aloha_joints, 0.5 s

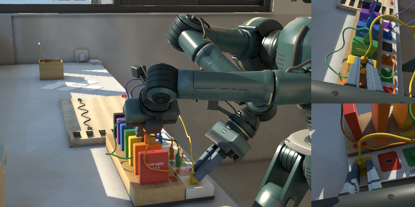R joints 102 -2 -117 99 -122 85 127, 489 19 54, 68 -22 -70, -33 -95 -1, 15. L joints 87 1 -85 40 -50 76 -75, 554 -102 131, -24 -69 -68, -94 33 0, 12. Torso joints 380. Base. Camera 1054 665 431, -55 -80 -25, -82 57 1
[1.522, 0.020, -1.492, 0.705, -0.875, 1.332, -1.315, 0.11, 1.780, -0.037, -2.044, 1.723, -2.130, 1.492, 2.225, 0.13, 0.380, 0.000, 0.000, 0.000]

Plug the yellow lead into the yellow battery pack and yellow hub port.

[1.526, 0.006, -1.497, 0.686, -0.877, 1.351, -1.315, 0.24, 1.779, -0.037, -2.045, 1.723, -2.130, 1.491, 2.225, 0.27, 0.380, 0.000, 0.000, 0.000]
